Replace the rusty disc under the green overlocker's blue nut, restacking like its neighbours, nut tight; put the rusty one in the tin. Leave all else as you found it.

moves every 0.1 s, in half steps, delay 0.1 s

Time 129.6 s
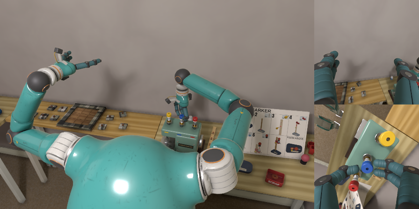C536 R526691486500600500454500589029t500476629i512522631m488522631e578645433 L420604481540506591592502460126t500575645i512426647m488426647e356664429

R502500502498390500500e500492500
R500500502498390500500
R500498500500390500500
R498500500500390500500
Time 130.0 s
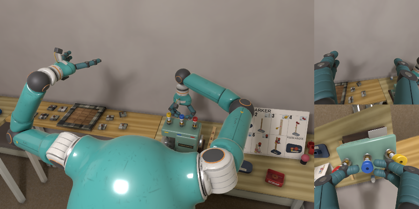C536 R526691486500600500404500528029t500476629i512522631m488522631e578644434 L420604481540506591592502460126t500575645i512426647m488426647e356664429

R500500500498390502500
R500500500498390500500
R500500502500390500500e500492500
R498500502500392500500
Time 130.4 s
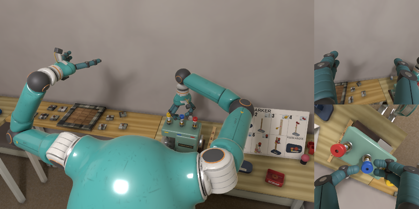C536 R526691486500600500414500449029t500476629i512522631m488522631e578643434 L420604481540506591592502460126t500575645i512426647m488426647e356664429

R500500500498392500500
R498502500498390500500
R498500500498390500500
R500500500500390500500t500505501i500496500m500496500
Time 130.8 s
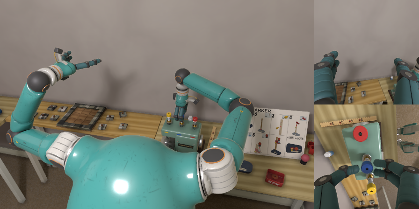C536 R526691487500600500487500401029t500476629i512522631m488522631e577643434 L420605481540506591592502460126t500575645i512426647m488426647e356664429

R500500500500390502500t500506501i500495500m500495500e502492500
R500500500498398500500i500495500m500495500
R500498500500436500500t500504500i500495500m500495500
R498500498500476500500t500498499i500495500m500498500
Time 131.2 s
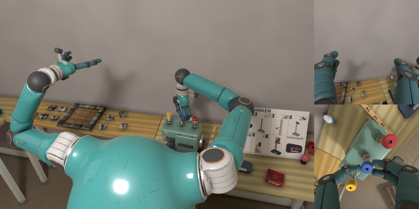C536 R526691487500600500550500413020t500481630i512517631m488518631e577642434 L420604481540506591592502460126t500575645i512426647m488426647e356664429

Ri500495500m500501500
Rt500501498i500499499m500498499
R500500500500508500500t500506497i500496497m500495498
R500500502500546500500t500507497
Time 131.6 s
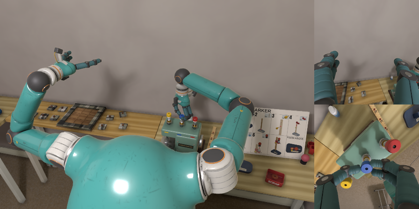C536 R526691486500600500553500415019t500480629i512515631m488517631e578642434 L420604481540506591592502460126t500575645i512426647m488426647e356664429

R500500502502588500500t500504499i500497498m500497499
R500500500502608500500t500504498i500496498m500496498
R500500500502612500500t500505498i500494497m500495497e502498500
R500500500500614500500t500506497m500494497
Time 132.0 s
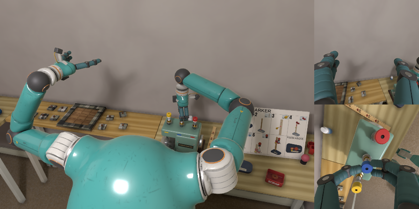C536 R526691486500600500483500402017t500481629i512515631m488516630e578643434 L420604481540506591592502460126t500575645i512426647m488426647e356664429

R500500500500614500500t500507497i500493497m500493497
R502500500500612500500t500508496i500492496m500492496
R502500500502612498500t500509496e500498500
R502500500502612498500
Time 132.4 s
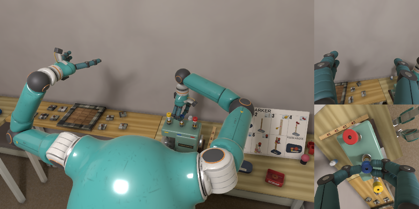C536 R526691486499600500421500438017t500482629i512515631m488516630e578643434 L420604481540506591592502460126t500575645i512426647m488426647e356664429

R502500500500612500500
R502500500500614500500
R502500500500614498500e500500500
R500500500502612498500
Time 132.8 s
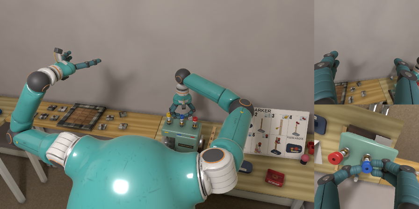C536 R526691486500600500404500527017t500482629i512516631m488516630e578644434 L420605481540506591592502460126t500575645i512426647m488426647e356664429

R500500500502612500500
R500500498502612500500
R500500498500612500500e500498500
R500500498500612500500
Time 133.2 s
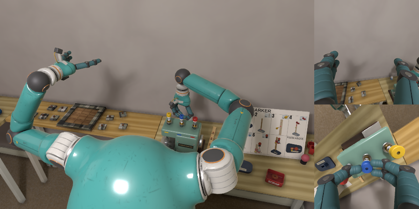C536 R526691486500600500455500589017t500482629i512516631m488516631e578644434 L420604481540506591592502460126t500575645i512426647m488426647e356664429

R500500498502614500500
R500500498502612498500
R500500500500612498500
R500500500500612500500e498500500
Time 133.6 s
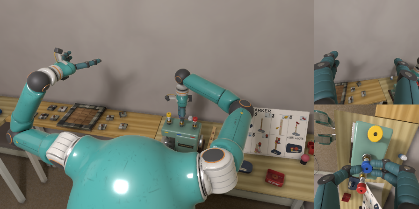C536 R526691486500600500536500593017t500482629i512516631m488516631e577646434 L420605481540506591592502460126t500575645i512426647m488426647e356664429

R500500500500612500500
R500500500502612500500
R500500500502612500500
R500500500500612500500e500502500
